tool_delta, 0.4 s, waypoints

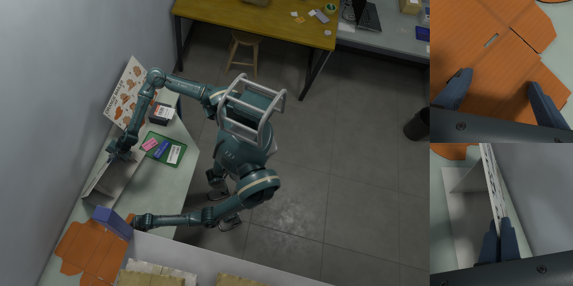R -443 1420 573, -59 77 -25, -79 -48 37, 3. L -344 1653 271, -51 86 -9, -17 1 99, 76. Base. Camera 1671, 5 90 44, 100 -5 0

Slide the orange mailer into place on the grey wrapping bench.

R488526509507509485497 L495500507500499500501 B500500500
